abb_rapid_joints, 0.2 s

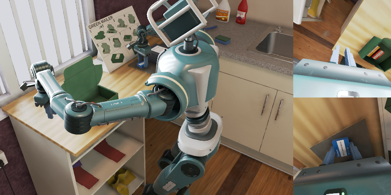R joints 105 75 -118 102 -89 76 -36, 415 -413 928, -1 0 -100, 89 -46 -1, 45. L joints 105 56 -97 90 -82 95 -139, 494 323 1060, 0 0 -100, 13 -99 0, 18. Torso joints 417. Base. Camera -248 1047 1832, 33 -74 -59, -92 -40 -1
T_ROB_R: MoveAbsJ [105.1,75.0,-118.1,102.4,-88.9,76.4,-36.1], vmax, fine, tool0;
T_ROB_R: g_MoveTo 44.6;
T_ROB_L: MoveAbsJ [104.6,55.7,-96.8,89.8,-81.8,95.1,-138.8], vmax, fine, tool0;
T_ROB_L: g_MoveTo 18.4;
Set_torso [417.0];
Set_base [0.0,0.0,0.0];

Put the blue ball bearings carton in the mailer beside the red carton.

T_ROB_R: MoveAbsJ [109.4,75.8,-114.3,103.6,-86.7,83.8,-35.9], vmax, fine, tool0;
T_ROB_R: g_MoveTo 41.8;
Set_base [0.1,0.0,0.0];
